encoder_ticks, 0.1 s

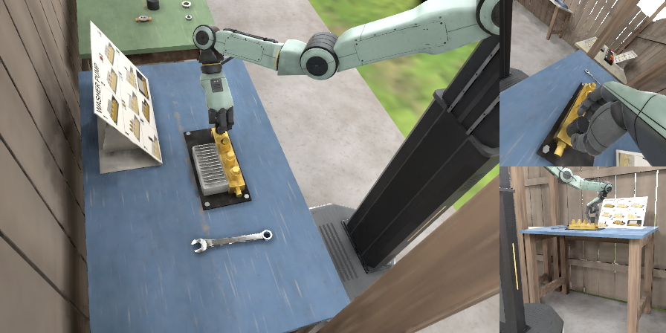R joints 40 45 40 29 -109 -127, 561 -296 954, 0 0 -100, -1 100 0, 40, tips 20 26 148, 31 85 150, 9 85 150, -13 48 79. Torso joints 793. Base. Camera 806 488 1817, -26 -54 -80, -95 30 11
2501,2563,2505,2378,811,607,40,20,26,148,31,85,150,9,85,150,-13,48,79,793,0,0,2048

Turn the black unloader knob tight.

2499,2576,2481,2373,810,590,28,20,34,148,31,77,150,9,81,150,-13,48,79,792,0,0,2048
